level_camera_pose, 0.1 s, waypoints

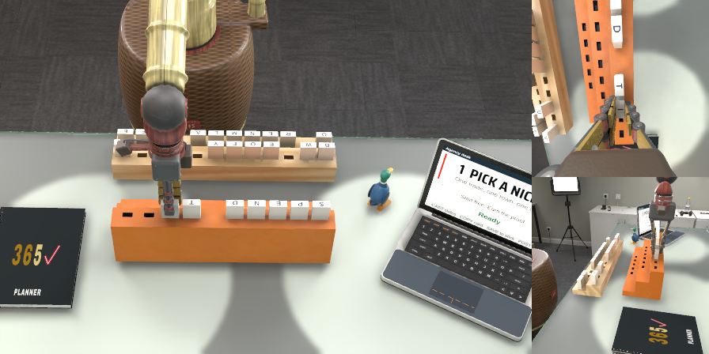R -132 1420 1103, -1 100 1, 2 1 -100, 15. Camera 1590, 3 77 64, 100 -4 0
R467855526499600501502501400015

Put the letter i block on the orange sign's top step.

R467855526500600500501500400021
